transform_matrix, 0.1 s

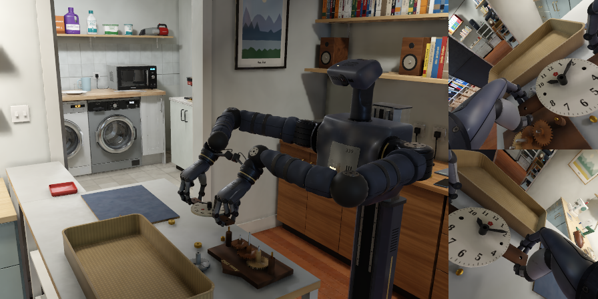R 559 -270 134, 2 0 -100, 100 -1 2, 28, tips 15 22 124, 24 64 126, 7 65 125, -10 43 56, -22 42 51. L 559 -64 134, 3 -1 -100, -100 0 -3, 28, tips 15 -22 124, 24 -64 126, 6 -65 125, -10 -43 56, -22 -42 51. Base. Camera 1220 914 666, -54 -81 -25, -83 55 1
right matrix: 0.006 1.000 0.024 0.559 1.000 -0.006 -0.002 -0.270 -0.002 0.024 -1.000 0.134; gripper: 0.028; thumb: 0.015 0.022 0.124; index: 0.024 0.064 0.126; middle: 0.007 0.065 0.125; ring: -0.010 0.043 0.056; little: -0.022 0.042 0.051
left matrix: -0.005 -1.000 0.030 0.559 -1.000 0.005 -0.005 -0.064 0.005 -0.030 -1.000 0.134; gripper: 0.028; thumb: 0.015 -0.022 0.124; index: 0.024 -0.064 0.126; middle: 0.006 -0.065 0.125; ring: -0.010 -0.043 0.056; little: -0.022 -0.042 0.051
base: 0.000 0.000 0.000

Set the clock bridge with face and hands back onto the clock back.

right matrix: -0.011 1.000 0.024 0.551 1.000 0.012 -0.002 -0.230 -0.002 0.024 -1.000 0.137; gripper: 0.013; thumb: 0.016 0.034 0.122; index: 0.023 0.057 0.125; middle: 0.007 0.062 0.124; ring: -0.011 0.043 0.056
left matrix: 0.012 -1.000 0.024 0.547 -1.000 -0.012 0.002 -0.024 -0.001 -0.024 -1.000 0.138; gripper: 0.013; thumb: 0.016 -0.033 0.122; index: 0.023 -0.058 0.124; middle: 0.006 -0.062 0.124; ring: -0.011 -0.042 0.056; little: -0.022 -0.042 0.050
